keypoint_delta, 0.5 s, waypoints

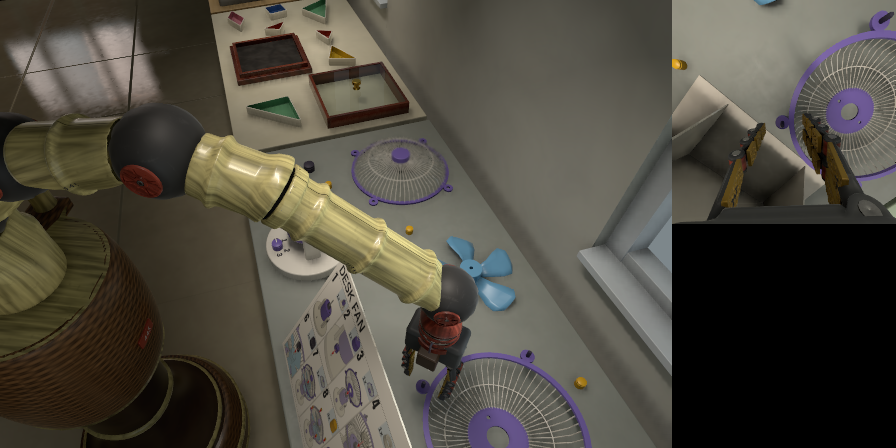R 132 818 344, 0 100 0, 87 0 -50, 60. Base. Camera 1684, -3 75 66, 100 5 0

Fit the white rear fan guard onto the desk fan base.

R498539500530499480468499516
